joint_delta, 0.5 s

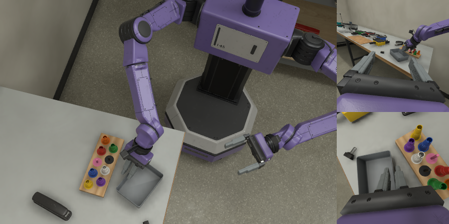R joints 116 22 42 77 -78 -55 -91, 705 -209 60, 55 -16 -82, -28 -96 0, 18. L joints 106 71 61 124 113 -14 -22, 551 125 175, 68 -73 -7, -73 -68 -5, 94. Torso joints 646. Camera 1102 -16 1530, -42 -9 -90, -35 93 7

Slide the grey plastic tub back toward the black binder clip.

R654538515610550412533540 L502500500500502502499500 T498
